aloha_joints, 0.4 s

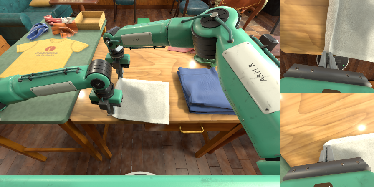R joints 101 -6 -117 61 -66 73 67, 654 108 822, -1 -1 -100, -11 -99 1, 3. L joints 73 39 -78 128 80 -99 80, 428 126 824, 0 0 -100, -11 -99 0, 8. Torso joints 510. Base. Head 0 50. Camera 133 2 1296, 64 0 -77, 0 -100 0
[1.273, 0.684, -1.355, 2.228, 1.393, -1.733, 1.395, 0.07, 1.768, -0.103, -2.034, 1.065, -1.146, 1.270, 1.164, 0.03, 0.510, 0.000, 0.000, 0.000, 0.001, 0.873]

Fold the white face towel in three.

[1.291, 0.652, -1.343, 2.225, 1.419, -1.752, 1.424, 0.06, 1.790, -0.075, -2.028, 1.100, -1.142, 1.278, 1.168, 0.00, 0.510, 0.000, 0.000, 0.000, 0.001, 0.873]
